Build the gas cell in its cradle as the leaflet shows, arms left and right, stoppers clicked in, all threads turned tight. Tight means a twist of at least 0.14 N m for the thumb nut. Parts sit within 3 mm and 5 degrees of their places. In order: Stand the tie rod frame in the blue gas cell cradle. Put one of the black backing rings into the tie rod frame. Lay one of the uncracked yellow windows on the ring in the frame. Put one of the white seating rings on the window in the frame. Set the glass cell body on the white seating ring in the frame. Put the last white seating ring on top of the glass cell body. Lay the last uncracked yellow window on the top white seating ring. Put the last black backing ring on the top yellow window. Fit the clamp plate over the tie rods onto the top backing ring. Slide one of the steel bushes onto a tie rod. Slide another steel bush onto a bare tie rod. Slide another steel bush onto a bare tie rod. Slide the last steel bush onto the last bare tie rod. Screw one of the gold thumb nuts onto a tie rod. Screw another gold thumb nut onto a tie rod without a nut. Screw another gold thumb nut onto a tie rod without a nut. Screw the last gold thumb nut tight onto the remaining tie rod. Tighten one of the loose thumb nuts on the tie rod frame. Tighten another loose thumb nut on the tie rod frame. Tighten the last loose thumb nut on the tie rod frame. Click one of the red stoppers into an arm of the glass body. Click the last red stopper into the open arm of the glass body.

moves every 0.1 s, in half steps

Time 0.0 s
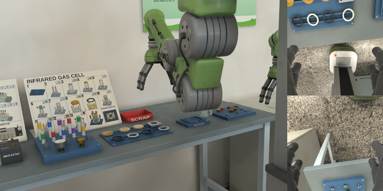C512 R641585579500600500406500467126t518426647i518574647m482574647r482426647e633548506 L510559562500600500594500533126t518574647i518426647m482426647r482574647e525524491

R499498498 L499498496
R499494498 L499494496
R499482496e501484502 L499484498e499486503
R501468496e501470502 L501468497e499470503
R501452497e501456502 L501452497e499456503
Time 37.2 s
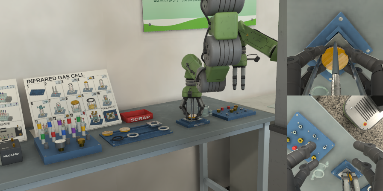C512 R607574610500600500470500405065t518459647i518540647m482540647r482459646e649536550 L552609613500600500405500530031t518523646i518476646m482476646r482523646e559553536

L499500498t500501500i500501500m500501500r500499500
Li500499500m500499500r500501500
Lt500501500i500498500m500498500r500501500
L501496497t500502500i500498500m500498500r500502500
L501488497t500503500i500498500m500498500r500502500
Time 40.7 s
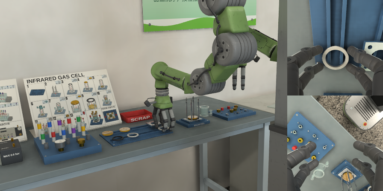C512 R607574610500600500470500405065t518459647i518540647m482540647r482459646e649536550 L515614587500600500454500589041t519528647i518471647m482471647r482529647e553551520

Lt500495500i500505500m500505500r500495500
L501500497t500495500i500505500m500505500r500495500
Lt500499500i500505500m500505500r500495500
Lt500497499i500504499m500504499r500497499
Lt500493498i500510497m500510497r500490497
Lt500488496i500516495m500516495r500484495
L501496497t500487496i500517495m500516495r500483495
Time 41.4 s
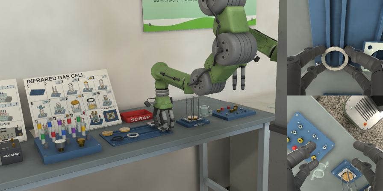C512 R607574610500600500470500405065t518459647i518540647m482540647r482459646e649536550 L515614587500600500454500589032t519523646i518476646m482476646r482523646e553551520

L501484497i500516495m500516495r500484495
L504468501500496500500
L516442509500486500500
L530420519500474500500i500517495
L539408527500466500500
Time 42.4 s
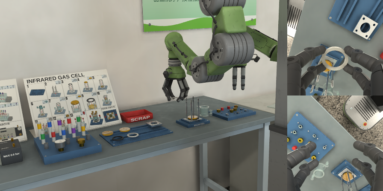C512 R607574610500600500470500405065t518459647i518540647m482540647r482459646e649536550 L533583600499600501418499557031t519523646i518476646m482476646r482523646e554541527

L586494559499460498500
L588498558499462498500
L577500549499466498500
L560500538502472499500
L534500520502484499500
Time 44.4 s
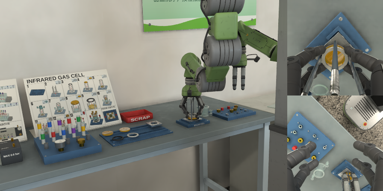C512 R607574610500600500470500405065t518459647i518540647m482540647r482459646e649536550 L552608613501600500404501530031t519523646i518476646m482476646r482523646e558552537

L499508496
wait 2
L499500498t499495499i500508498m500508498r500492498
Lt500501500i500501500m500501500r500499500
Li500499500m500499500r500501500
Lt500501500i500499500m500498500r500501500
L501496497t500501500i500498500m500498500r500502500
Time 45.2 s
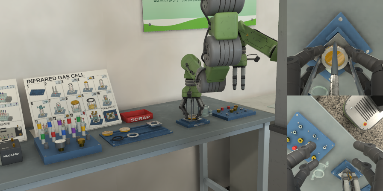C512 R607574610500600500470500405065t518459647i518540647m482540647r482459646e649536550 L552609613501600500404500530035t519525647i518474647m482474647r482525647e558553536

L501488497t500502500i500498500m500498500r500502500
L501460497t500509500i500491500m500491500r500509500
L499430498t500514500i500487500m500487500r500513500
L499410498t499513500i500488500m500488500r500513500
L499400498500502500500
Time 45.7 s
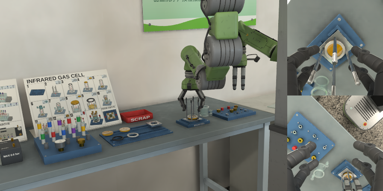C512 R607574610500600500470500405065t518459647i518540647m482540647r482459646e649536550 L552597613501600501404500530059t519538647i518463647m482463647r482537647e558549537

L499400496
L489408493498504501500
L462444475498512501500
L430478457498520501500
L410502443497526499500
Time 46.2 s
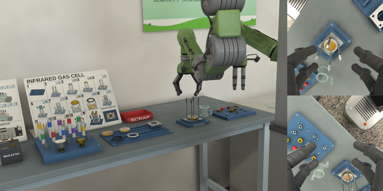C512 R607574610500600500470500405065t518459647i518540647m482540647r482459646e649536550 L545579608500600501407500538065t518541647i518460647m482460647r482541647e556541535

L402508439500528500500
L402516439500528500500
L407522439498530501500
L410532443499530503500e485500469
L411542444499528503500e486504473
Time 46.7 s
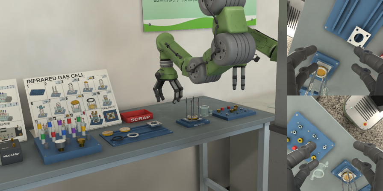C512 R607574610500600500470500405065t518459647i518540647m482540647r482459646e649536550 L520584593501600501420501560065t518541647i518460647m482460647r482541647e551542526

L411546446499528503500e486510477
L413548446501528502500e483514483
L412548444501528502500e482512485
L412548444501528502500
L413546446501530502500
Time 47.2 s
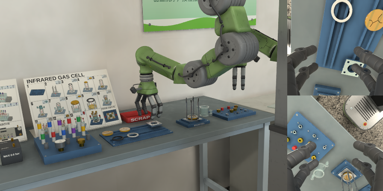C512 R607574610500600500470500405065t518459647i518540647m482540647r482459646e649536550 L497597579502600501438501578065t518541647i518459647m482460647r482541647e546544521

L416544447499528503500
L424540452499524503500
L440532462501520502500
L467516478501512502500
L488504491
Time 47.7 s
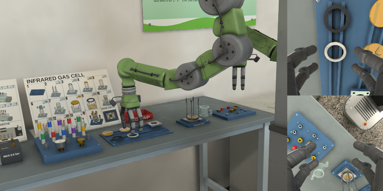C512 R607574610500600500470500405065t518459647i518540647m482540647r482459646e649536550 L480606569502600500454501589065t518541647i518459647m482460647r482541647e540545521

hold
hold
hold
hold
L503498501
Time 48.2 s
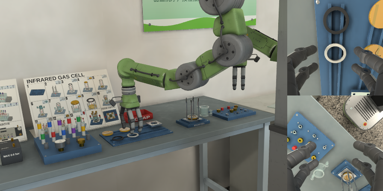C512 R607574610500600500470500405065t518459647i518540647m482540647r482459646e649536550 L480606569501600500454500589065t518541647i518459647m482460647r482541647e540545521

hold
hold
hold
R486510513
R468524530
R451534547
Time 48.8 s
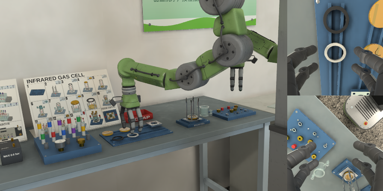C512 R604577613500600500470500405065t518459647i518540647m482540647r482459646e646537553 L480606569501600500454500589065t518541647i518459647m482460647r482541647e540545521

R441540555
R436542559
R438544558
R440542557 L503498497
R438542558
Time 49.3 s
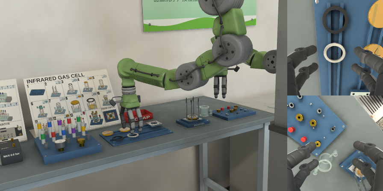C512 R588588628501600499470499405065t518459647i518540647m482540647r482459646e634543569 L480606569501600500454500589065t518541647i518459647m482460647r482541647e540545521

R438542558
R439542555
R446536551
R457528540
R476516523
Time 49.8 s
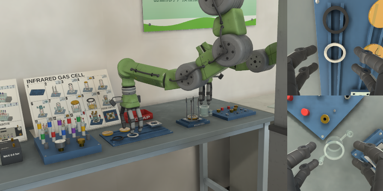C512 R573598641501600499470499405066t518459647i518541647m482540647r482459646e622543582 L480606569501600500454500589065t518541647i518459647m482460647r482541647e540545521

hold
hold
R503496497501502502500
hold
hold
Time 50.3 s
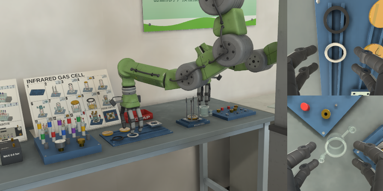C512 R572599642500600500469500405066t518459647i518541647m482540647r482459646e621543583 L480606569501600500454500589065t518541647i518459647m482460647r482541647e540545521

R502514499t500503500i500497500m500497500r500503500
R501530497t500505500i500495500m500495500r500505500
R502538495502498499500t500505500
R501536496t500505500i500495500m500495500r500505500
R503528497t500505500i500495500m500495500r500505500
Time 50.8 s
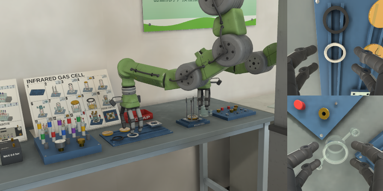C512 R572606642501600500470500405056t518464647i518536647m482536647r482464646e621545582 L480606569501600500454500589065t518541647i518459647m482460647r482541647e540545521

R502518499t500505500i500495500m500495500r500505500
Rt500505500i500495500m500495500r500505500 L502498499
Rt500506500i500495500m500495500r500505500
Rt500506500i500495500m500495500r500505500
Rt500506500i500495500m500495500r500505500
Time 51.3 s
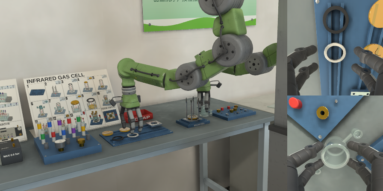C512 R572608642500600500470500405040t518473647i518529647m482529647r482471646e621546582 L480606569501600500454500589065t518541647i518459647m482460647r482541647e540545521

Rt500506500i500495500m500495500r500505500
Rt500506500i500495500m500495500r500505500
Rt500501500i500498500m500495500r500505500
Ri500500499m500498500r500505500
Rm500500499r500505500
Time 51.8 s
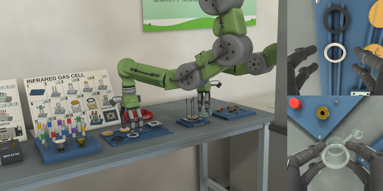C512 R572608642500600500470500405033t518476647i518526647m482524647r482478647e621546582 L480606569501600500454500589065t518541647i518459647m482460647r482541647e540545521

Rt500505499i500495499m500495499r500503499
Rt500510497i500487497m500488496r500509497
Rt500512496i500483496m500483495r500513495
hold
Rt500511496r500513495
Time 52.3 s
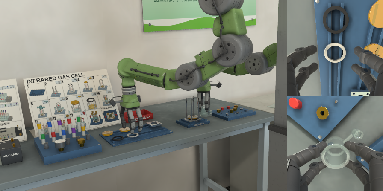C512 R572608642500600500470500405029t519478647i518524646m482522646r482479646e621546582 L480606569501600500454500589065t518541647i518459647m482460647r482541647e540545521

Rm500485495
Rt500512496i500484495m500484495r500514495
hold
R504496499i500483494m500483494r500514495
R504484499t499512496r500515495
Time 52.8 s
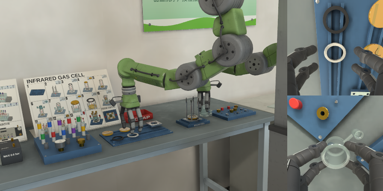C512 R572608642500600500470500405029t519479647i518524646m482522646r482480646e621546582 L480606569501600500454500589065t518541647i518459647m482460647r482541647e540545521

R502466499i500482494
R499438498m500483494
R501416497500494500500t499514495i500481494m500481494r500517494
R500400494500468500500i500480493m500480493r500518493
R497396491500438500500
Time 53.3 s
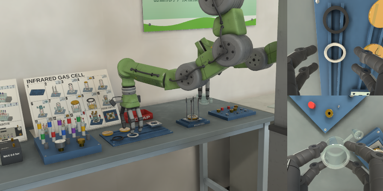C512 R572589641500600501484501401029t519479647i518524646m482522646r482480646e621541582 L480606569501600500454500589065t518541647i518459647m482460647r482541647e540545521

R490396484498416501500
R484406474497404499500
R468438450499400498500
R450470424499400498500
R441492410499400498500
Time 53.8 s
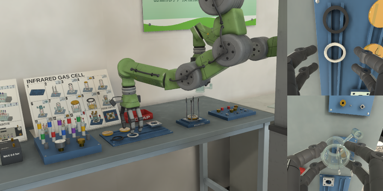C512 R563573629500600500563501423029t519479647i518524646m482522646r482480646e619530579 L480606569501600500454500589065t518541647i518459647m482460647r482541647e540545521

R440496409500404500500
R448498419498416501500
R459500436498432501500e488476477 Le498502501
R477498464498460501500
hold
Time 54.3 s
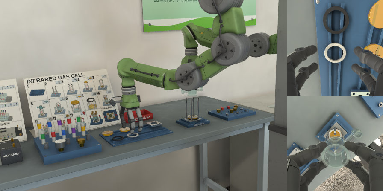C512 R552573613500600500596500471029t519479647i518524646m482522646r482480646e616525571 L480606569501600500454501589065t518541647i518459647m482460647r482541647e540546521

R503500497
hold
hold
R504502499501500502500
R501508497501498502500
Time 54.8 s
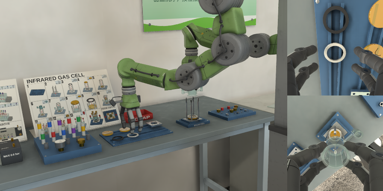C512 R552574613499600500596501470029t519479647i518524646m482522646r482480646e616526571 L480606569501600500454500589065t518541647i518459647m482460647r482541647e540546521

R501514497
R502516499502498499500
R504530499
R502546499
R502564499
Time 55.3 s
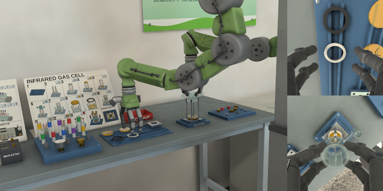C512 R552583613500600500596500472029t519479647i518524646m482522646r482480646e616529571 L480606569501600500454500589065t518541647i518459647m482460647r482541647e540546521

R503572501
R504574499
R504564499
R504542499
R504522499
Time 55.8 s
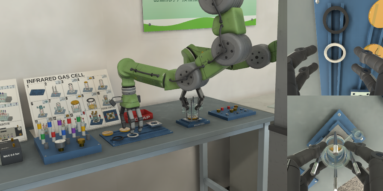C512 R552598613500600500596500472029t519479647i518524646m482522646r482480646e617537570 L480606569501600500454500589065t518541647i518459647m482460647r482541647e540546521

hold
R504502499
hold
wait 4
R504496499
hold
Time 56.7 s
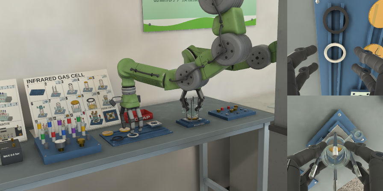C512 R552599613500600500596500472029t519479647i518524646m482522646r482480646e617537570 L480606569501600500454500589065t518541647i518459647m482460647r482541647e540546521

hold
hold
R504500499t500507498i500490497m500490497r500509497
R504502499t500501500i500499500m500499500r500501500
Rt500499500i500501500m500501500r500499500
R502498499t500499500i500502500m500502500r500499500
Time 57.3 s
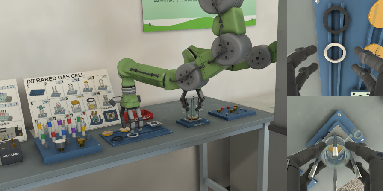C512 R552599613500600500596500472033t519477647i518525647m482523647r482478646e617538570 L480606569501600500454500589065t518541647i518459647m482460647r482541647e540546521

R502494499t500498500i500502500m500502500r500499500
R504486499t500498500i500502500m500502500r500498500
R504458499t500491500i500508500m500508500r500490500
R502430499t499486499i500513500m500512500r500484500
R504412501t499487499i500510500r500485500
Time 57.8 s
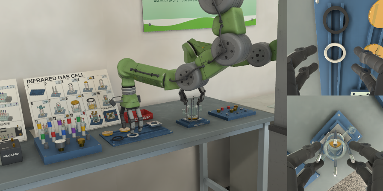C512 R552589613499600501596501472054t518465647i518535647m482533647r482467646e617535570 L480606569501600500454500589065t518541647i518459647m482460647r482541647e540546521

R513410500t500494500i500505500r500493500
R544432506t500499500
R578460511t500502500r500501500
R605482514
R614488517e563510480
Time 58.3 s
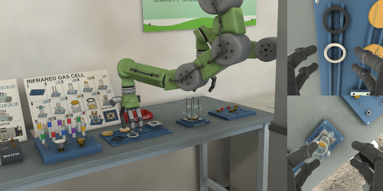C512 R568577616499600501596502472059t518463646i518537647m482537647r482462646e626530567 L480606569501600500454500589065t518541647i518459647m482460647r482541647e540546521

R617492518e559520480 Le498498501
R615494519e552520480
R614494517e547512477
R612494516499502496500e543508477
R598494514e531506481
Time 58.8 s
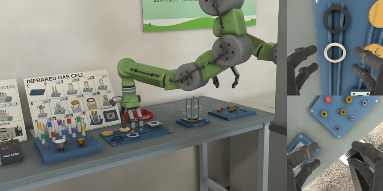C512 R597574621499600501596502471058t518463646i518537647m482537647r482463646e640534561 L480606569501600500454500589065t518541647i518459647m482460647r482541647e540546521

R581496512e523502486
R549498506e512500492
R522500501499500498500e504498499
Re499500503
hold
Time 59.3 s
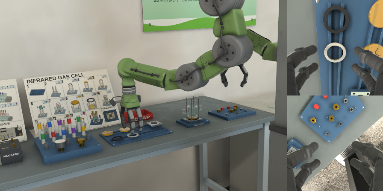C512 R605574622499600500596501471058t518463646i518537647m482537647r482463646e643535559 L480606569501600500454500589065t518541647i518459647m482460647r482541647e540546521

hold
Rt500494502i500505502m500506502r500495502
Rt500482503i500517503m500518503r500483503
Rt500471501i500528501m500529501r500471501
Rt500472499i500530498m500530498r500470498
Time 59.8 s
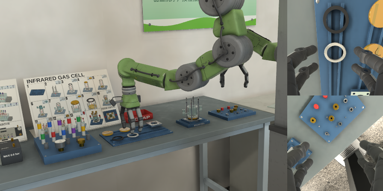C512 R605574622500600500596500471102t518440649i518558649m482558650r482441649e643535559 L480606569501600500454500589065t518541647i518459647m482460647r482541647e540546521

Rt500483498i500521497m500521497r500479497
Rt500489498
hold
Rt500497499
Rt500501500 L502500499t500497500i500503500m500503500r500497500
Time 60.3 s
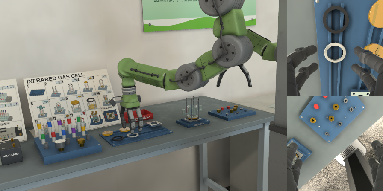C512 R605574622500600500596500471126t518425647i518573647m482574647r482426647e643535559 L480606569501600500454500589065t518541647i518460647m482460647r482541647e540546521

L504512499501500502500t500495500i500505500m500505500r500495500
L506526500
L506534500t500495500i500505500m500505500r500495500e504504499
L504532501t500495500i500505500m500505500r500495500
L502520499t500495500i500505500m500505500r500495500
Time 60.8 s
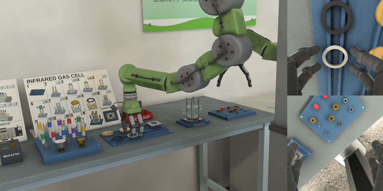C512 R605574622500600500596500471126t518426647i518573647m482574647r482426647e643535559 L481613569501600500454500589051t518533647i518466647m482466647r482534647e540547521

L504512499t500495500i500506500m500505500r500495500
Lt500494500i500506500m500505500r500495500
Lt500494500i500506500m500505500r500494500
Lt500494500i500506500m500505500r500494500
Lt500494500i500506500m500505500r500494500
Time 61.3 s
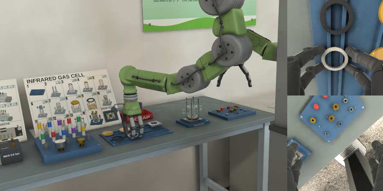C512 R605574622500600500596500471126t518426647i518573647m482574647r482426647e643535559 L481614569500600500454500589035t518525647i518474647m482473647r482526647e541548520

Lt500497500i500506500m500505500r500494500
Lt500498499i500503499m500502499r500498499
Lt500494498i500509497m500509497r500492497
Lt500489496i500515495m500515495r500486495
Lt500487496i500518494m500518495r500482495
Lm500517495r500483495
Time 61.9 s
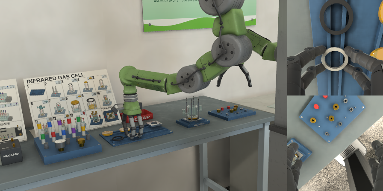C512 R605574622500600500596500471126t518426647i518573647m482574647r482426647e643535559 L481614569500600500454500589031t519523646i518476646m482476646r482524646e541548520

Rt500503500i500498500m500498500r500503500 L502496499
Rt500508500i500492500m500492500r500508500 L502482499
R502498499500502500500t500511500i500488500m500489500r500512500 L510468503501498502500
Rt500510500i500489500m500489500r500511500 L534454520500490500500
Rt500508499i500490499m500490499r500511499 L563448535500480500500
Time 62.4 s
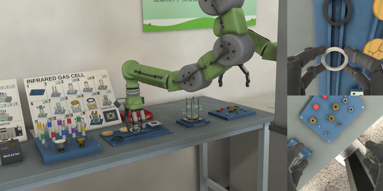C512 R605574622500600500595500470106t518439647i518561647m482561647r482440647e643535559 L485607572500600501450499587031t519522646i518476646m482475646r482523646e542547520

Rt500506500i500489500m500490500r500511500 L580444546500474500500
Rt500505500i500489500m500489500r500511500 L590446551500472500500
Rt500506500i500488500m500488500r500512499 L591448555499472498500
Rt500507500i500489496m500489498r500512495 L591448555499470498500
Rt500508500i500489491m500489492r500512490 L589448554499470498500
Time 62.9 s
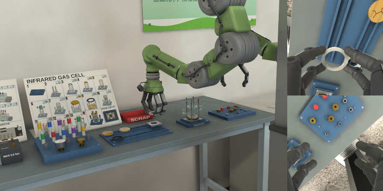C512 R605574622500600500595500470078t518449647i518543645m482544646r482458644e643535559 L507593586499600500430499572030t519522646i518476646m482475646r482523646e549545521

Rt500509500i500488485m500488486r500513485 L590450551499472498500
Rt500509496i500488487m500488486r500511488 L591448553499472498500
Rt500509492i500489492m500489491r500511493 L591450555501470497500
Rt500509489i500489497m500489496r500510498 L594464556501470497500
Rt500512488i500489500m500490499r500510500 L596480555499472498500
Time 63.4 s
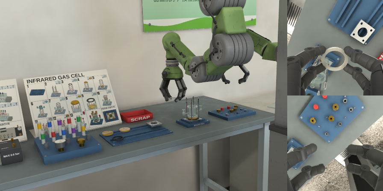C512 R605574622500600500595500470045t518464638i518525631m482526631r482476630e643535559 L531583600499600500414499551030t519522646i518476646m482475646r482523646e553541528

Rt500511491i500495500m500495500r500505500 L598492557499472498500
Rt500508495i500496500m500495500r500504500 L598496557501472497500
Rt500506498i500498500 L585500549502474499500
Rt500505500m500497500 L566500538502480499500
Rt500507500 L539500520
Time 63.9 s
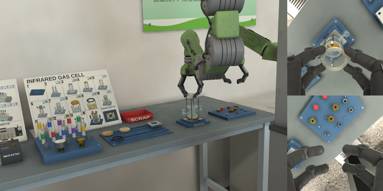C512 R605574622500600500595500470027t518476631i518519631m482519631r482481630e643535559 L552582613499600499405499532030t519522646i518476646m482475646r482523646e558541539

Rt500503499i500498499m500498499r500502499 L515500505501496497500
Rt500504498i500493497m500493497r500507497
Rt501500500i500499500m500499500r500501500 L497498497
Rt500503500i500496499m500496499r500504499
Rt500501502i500503502m500504502r500496502
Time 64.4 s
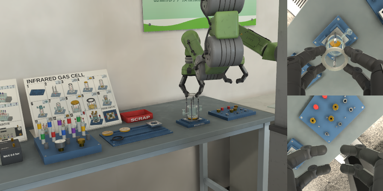C512 R605574622500600500595500470019t519481630i518515630m482515629r482485629e643535559 L552582613500600500405500531030t519522646i518476646m482476646r482523646e558542540

R499500498t500501501i500503501m500503501
R499500496 L497500497
hold
L499498496
R499498498
